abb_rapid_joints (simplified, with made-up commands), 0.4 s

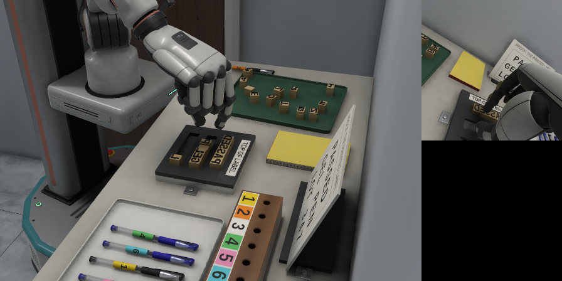R joints 41 2 110 32 49 -84, 559 -271 78, 13 -1 -99, 99 4 13, 8, tips 29 42 177, 30 86 178, 7 57 90, -14 54 83, -30 54 78. Torso joints 295. Camera 1029 -981 598, -46 70 -55, 84 54 -2
MoveAbsJ [41.3,1.8,110.1,32.2,48.8,-84.2], v10, fine, tool0;
g_MoveTo 7.6;
Set_thumb [29.1,42.4,176.8];
Set_index [30.1,85.7,178.2];
Set_middle [7.3,57.0,90.5];
Set_ring [-14.1,53.5,83.4];
Set_little [-30.3,53.5,77.7];
Set_torso [294.9];

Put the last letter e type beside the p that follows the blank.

MoveAbsJ [31.4,-7.3,118.7,15.1,32.3,-42.1], v200, fine, tool0;
g_MoveTo 7.9;
Set_thumb [29.7,42.2,176.8];
Set_index [30.1,85.6,178.7];
Set_middle [7.4,57.1,90.4];
Set_ring [-14.4,53.6,83.3];
Set_little [-29.6,53.6,77.7];
